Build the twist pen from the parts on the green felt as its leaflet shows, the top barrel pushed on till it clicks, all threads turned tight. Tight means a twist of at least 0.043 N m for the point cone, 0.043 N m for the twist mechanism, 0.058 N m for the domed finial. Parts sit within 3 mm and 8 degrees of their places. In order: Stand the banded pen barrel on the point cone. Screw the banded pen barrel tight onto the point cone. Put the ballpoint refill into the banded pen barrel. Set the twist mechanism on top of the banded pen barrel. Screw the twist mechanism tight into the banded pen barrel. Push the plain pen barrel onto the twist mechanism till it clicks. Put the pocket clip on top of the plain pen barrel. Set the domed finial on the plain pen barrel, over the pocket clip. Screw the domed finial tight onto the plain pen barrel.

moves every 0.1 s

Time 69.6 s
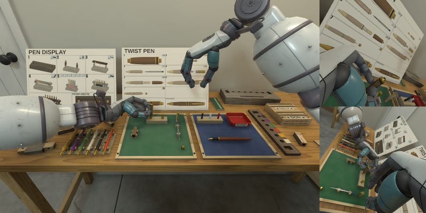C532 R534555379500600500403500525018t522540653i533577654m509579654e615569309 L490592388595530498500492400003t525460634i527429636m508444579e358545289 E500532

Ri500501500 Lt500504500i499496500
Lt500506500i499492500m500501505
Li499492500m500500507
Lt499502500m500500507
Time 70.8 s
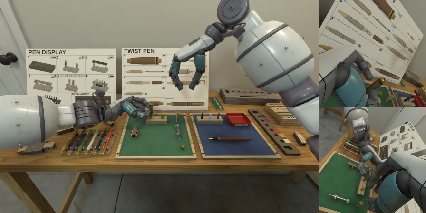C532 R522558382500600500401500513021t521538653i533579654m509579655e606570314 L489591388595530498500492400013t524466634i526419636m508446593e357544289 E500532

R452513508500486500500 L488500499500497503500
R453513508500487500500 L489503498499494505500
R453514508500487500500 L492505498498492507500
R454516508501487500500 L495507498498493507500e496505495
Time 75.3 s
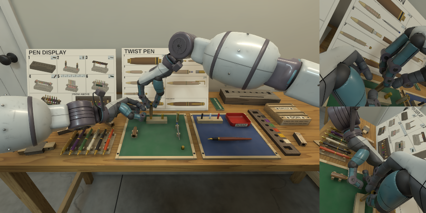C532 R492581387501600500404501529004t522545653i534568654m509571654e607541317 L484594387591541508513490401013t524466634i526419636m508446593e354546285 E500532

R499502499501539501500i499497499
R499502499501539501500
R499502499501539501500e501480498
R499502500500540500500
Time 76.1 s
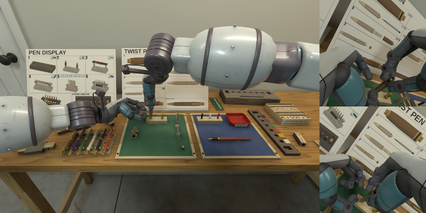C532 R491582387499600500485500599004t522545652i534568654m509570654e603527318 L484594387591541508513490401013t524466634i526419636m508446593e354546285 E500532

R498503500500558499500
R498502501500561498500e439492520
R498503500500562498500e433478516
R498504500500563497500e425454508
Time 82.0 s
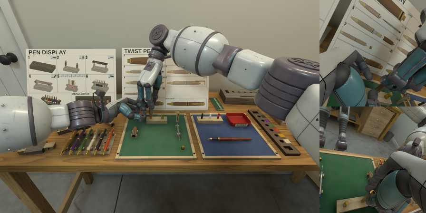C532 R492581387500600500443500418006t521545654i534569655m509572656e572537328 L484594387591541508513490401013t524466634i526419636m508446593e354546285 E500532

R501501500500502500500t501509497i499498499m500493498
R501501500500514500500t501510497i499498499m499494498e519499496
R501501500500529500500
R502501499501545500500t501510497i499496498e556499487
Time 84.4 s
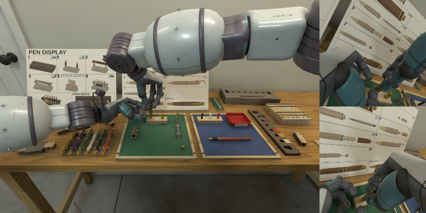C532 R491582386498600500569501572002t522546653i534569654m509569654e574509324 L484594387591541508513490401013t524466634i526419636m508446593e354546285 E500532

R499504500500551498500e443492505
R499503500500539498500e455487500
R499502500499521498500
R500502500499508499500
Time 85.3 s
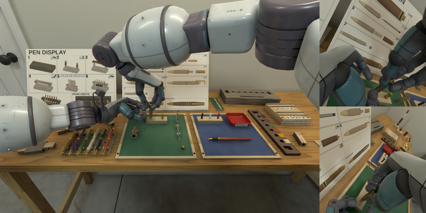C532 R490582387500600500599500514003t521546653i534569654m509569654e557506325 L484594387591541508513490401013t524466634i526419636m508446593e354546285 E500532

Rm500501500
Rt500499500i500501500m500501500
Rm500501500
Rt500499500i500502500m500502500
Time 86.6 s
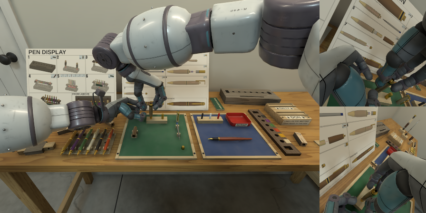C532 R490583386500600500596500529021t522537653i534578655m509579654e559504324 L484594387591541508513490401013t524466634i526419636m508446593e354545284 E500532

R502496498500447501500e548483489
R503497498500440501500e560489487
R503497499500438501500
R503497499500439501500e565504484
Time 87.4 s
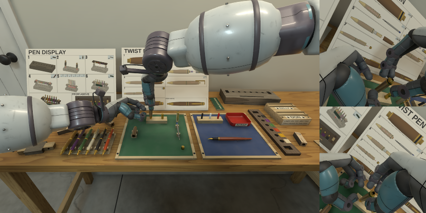C532 R491581386502600500483500599021t522537653i534578655m509579654e600503313 L484594387591541508513490401013t524466634i526419636m508446593e354545285 E500532

R502501500499461502500
R502501501499463502500
R502502501499464501500e514526501
R501500502499465501500e511535504
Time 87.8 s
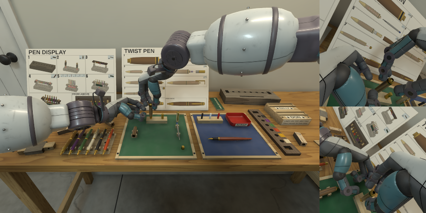C532 R492581386501600500430501572021t522537653i534578655m509579654e608510312 L484594387591541508513490401013t524466634i526419636m508446593e354545285 E500532

R500500501499465501500e506552509
R501501501499464501500
R501502501499462501500
R500501502498460501500
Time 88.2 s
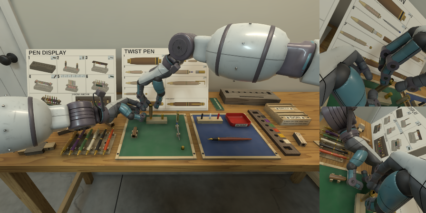C532 R492581386501600501407500536021t522537653i534578655m509579654e608528316 L484594387591541508513490401013t524466634i526419636m508446593e354546285 E500532

R499501501498457500500
R499501501498455500500e461521519
R499501501499450500500
R498501501499445499500e438507522
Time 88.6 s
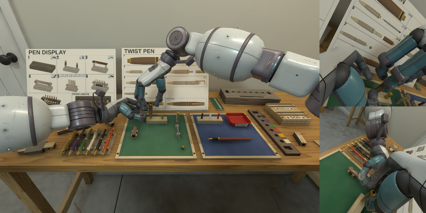C532 R492581387500600501405500469021t522537653i534578655m509579654e595538322 L484594387591541508513490401013t524466634i526419636m508446593e354546285 E500532

R497501500498447499500e436496518
R497500500498455499500
R499499500499471499500
R500500499499486498500
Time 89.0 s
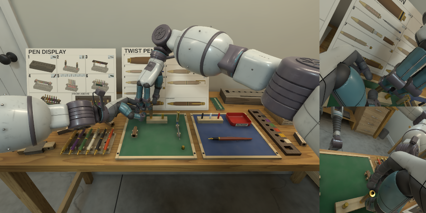C532 R491580387499600500440499420021t522537653i534578655m509579654e574537328 L484594387591541508513490401013t524466634i526419636m508446593e354545284 E500532

hold
hold
hold
Rt500502500i500497500m500499500
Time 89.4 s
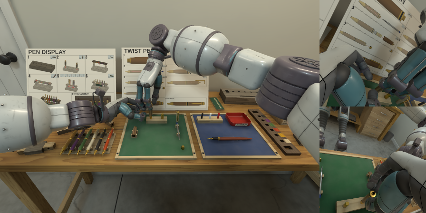C532 R491580387500600500443500418021t522537653i534578655m509579654e572537328 L484594387591541508513490401013t524466634i526419636m508446593e354545285 E500532

R501501501t500505500i500495500m500496500
Ri500495500
Rt500504500i500494500m500496500
Rt500504500i500494500m500496500
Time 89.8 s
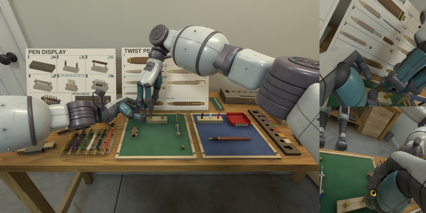C532 R492581387500600500443500418011t522542653i534573655m509575654e572537328 L484594387591541508513490401013t524466634i526419636m508446593e354545285 E500532

Rt500504500i500494500m500496500
Rt499504500i500494500m500496501
R500500500500502500500t500501499i499498499m500501500
R500500500500514500500t500505498i499498498m500499498e518498496
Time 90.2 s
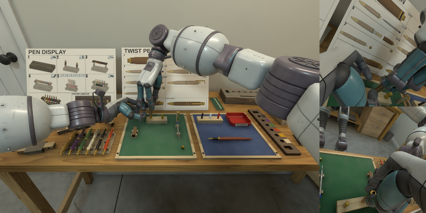C532 R492581387501600500442500418006t521544654i534567655m509572655e572537328 L484594387591541508513490401013t524466634i526419636m508446593e354545285 E500532

R500501500501529500500t501509497i499497498m500497498
R502501500501545500500t501511497i499495498m500495498e556498486
R502502499501554501500
R502501499501554502500i499496499m500494498e563490478
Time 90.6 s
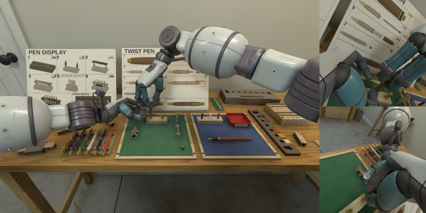C532 R492582387502600500409502460003t522546653i534566654m509572654e590536324 L484594387591541508513490401013t524466634i526419636m508446593e354546285 E500532

R500502499501550502500
R500502499501546502500e540478481
R499502499501542502500i499497499
R500502499501538501500
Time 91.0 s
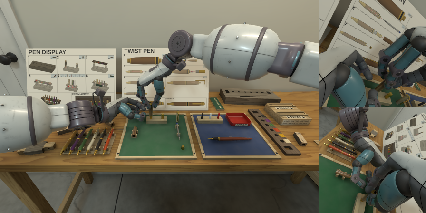C532 R492581387501600500401501516003t522546653i534566654m509572654e606527317 L484594387591541508513490401013t524466634i526419636m508446593e354545285 E500532

R500502499501536501500e512468489
R499502499501535501500
R499502499501535500500
R499502499501535500500e497481497
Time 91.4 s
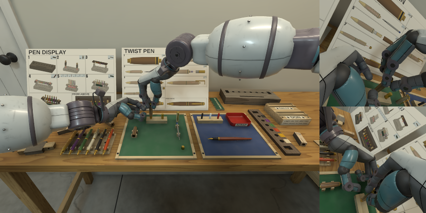C532 R491582386500600500425500566003t522546653i534566654m509572654e609515313 L484594387591541508513490401013t524466634i526419636m508446593e354545285 E500532

R499502499501536500500e495501503
R499503500500540500500e491516509
R499503500500544500500
R498502500501548499500
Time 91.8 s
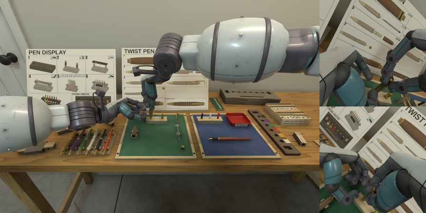C532 R491582386499600499469501595003t522546653i534566654m509572654e605517315 L484594387591541508513490401013t524466634i526419636m508446593e354546285 E500532

R498502499501552499500e456487516
R498503500501556499500
R498503501500559498500e438492519
R497503501500562498500e432495518
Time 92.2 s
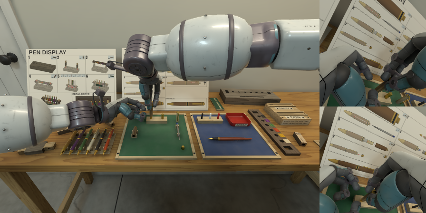C532 R491582386498600500542501591002t522546653i534566654m509572654e587513322 L484594387591541508513490401013t524466634i526419636m508446593e354545285 E500532

R497504500500563498500e430489513
R498504500500560498500i499498499m499493497e434490509
R498502500500551498500e442484503
R499502500499539498500e455489501
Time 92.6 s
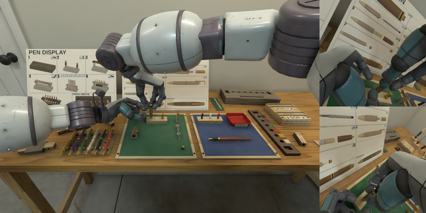C532 R491583387499600500595501532002t522547653i533566654m509572654e563509325 L484594387591541508513490401013t524466634i526419636m508446593e354546285 E500532

R499502500500521498500
hold
hold
R500502500499500500500t501508498m500494498
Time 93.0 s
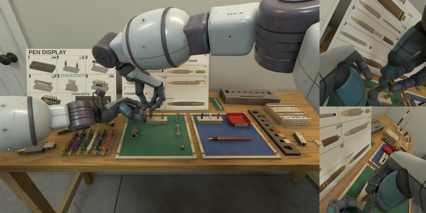C532 R490582387500600501599500514002t522547653i533566654m509572654e557507325 L484594387591541508513490401013t524466634i526419636m508446593e354545285 E500532

R500502500t500503499i500499500m500497499
Rt499500500i500501500m500501500
Rt500499500
Ri500501500m500501500
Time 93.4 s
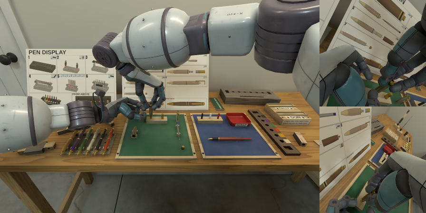C532 R490583387500600500599500514005t522545653i533567654m509573654e557508325 L484594387591541508513490401013t524466634i526419636m508446593e354545285 E500532

Rt500499500i500501500m500501500
Rt500498500i500502500m500502500
Rt500494500i500508500m500506500
Rt500493500i500513500m500507500
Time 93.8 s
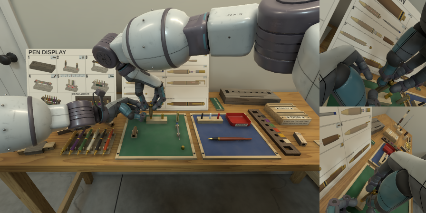C532 R490583387500600500599500514011t522542653i534570654m509577654e557508325 L484594387591541508513490401013t524466634i526419636m508446593e354545285 E500532

Rt500495500m500504500
Ri500504501m501500500
R500499500500490500500m500498500
R500499499500476500500e519488495
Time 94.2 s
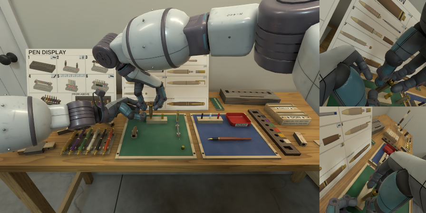C532 R490583386500600500598500518022t522538653i534580655m509580654e558507325 L484594387591541508513490401013t524466634i526419636m508446593e354545285 E500532

R501497499500459500500m500499500
R502496498500447500500e547483489
R503496498500440501500e559487486
R503497498500438501500e565494484
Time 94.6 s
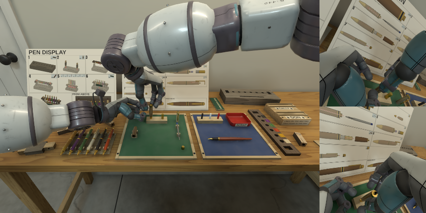C532 R491582386501600500566500575021t522537653i534579655m509579654e574501321 L484594387591541508513490401013t524466634i526419636m508446593e354545285 E500532

R502497499500439501500e566502483
R502498499500441501500
R502498499499445502500e556515484
R502499500499452502500e543509485
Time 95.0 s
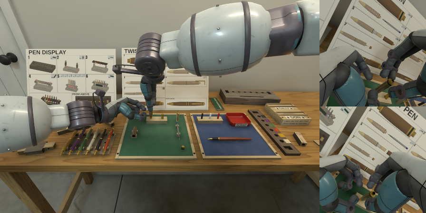C532 R491581385502600500491500600021t522537653i534579655m509579654e597504315 L484594387591541508513490401013t524466634i526419636m508446593e354545285 E500532

R502499501500456502500
R501500501500460502500e525516493
R502501501499463502500
R501499502499465502500
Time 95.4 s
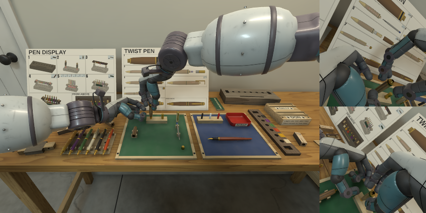C532 R492581385501600501439500579021t522537653i534579655m509579654e607509312 L484594387591541508513490401013t524466634i526419636m508446593e354545285 E500532

R500500501499465501500e510538505
R500500501499464501500e505552509
R500501501499463501500
R501501501499462501500
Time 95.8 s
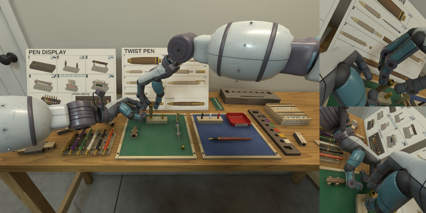C532 R492581386501600501409500541021t522537653i534579655m509579654e610526315 L484594387591541508513490401013t524466634i526419636m508446593e354545285 E500532

R500500501499460500500
R499500501498457500500
R499501501498454500500e460520519
R499501501498450500500
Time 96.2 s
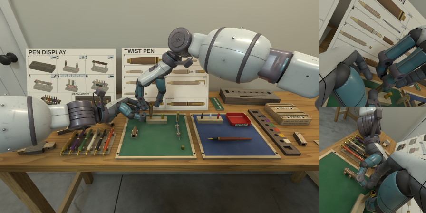C532 R492581386500600501401500484021t522537653i534579655m509579654e599537321 L484594387591541508513490401013t524466634i526419636m508446593e354545285 E500532

R498500501499445499500e438505521
R497501501499448499500e435495519
R497499500499456499500
R499499500499473498500
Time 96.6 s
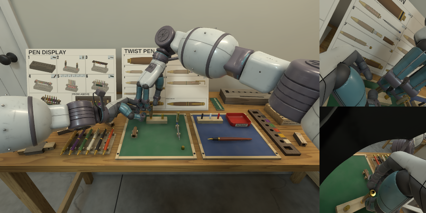C532 R492581387499600501434500425021t522537653i534579655m509579654e578538327 L484594387591541508513490401013t524466634i526419636m508446593e354546285 E500532

R500500499499488498500
hold
hold
hold
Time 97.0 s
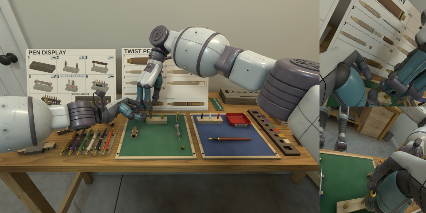C532 R491581386500600500443500418021t522537653i534579655m509579654e573538328 L484594387591541508513490401013t524466634i526419636m508446593e354546285 E500532

Rt500502500i500496500m500497500
R500500501t500504500i500494500m500495500
R501500501i500494500m500495500
Rt500504500i500494499m500495500
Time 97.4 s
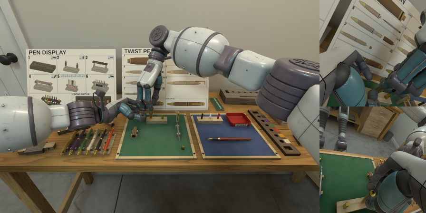C532 R491581387500600500442500418013t522541653i534574655m509574654e572538328 L484594387591541508513490401013t524466634i526419636m508446593e354546285 E500532

Rt499504500i500494499m500495500
Ri500494500m500495500
Rt500501500i500501500m500501500
Rt501503499i499500499m500499499
